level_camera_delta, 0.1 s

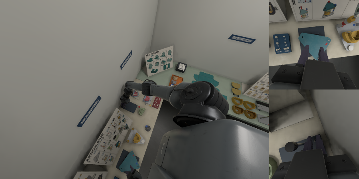R -131 970 320, -31 85 -43, -82 0 58, 14. L -36 873 -212, -32 91 28, 66 0 75, 32. Base. Camera 1019, 0 88 48, 100 0 0

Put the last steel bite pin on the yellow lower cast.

R500500500500500500486 L500500500 B500500500
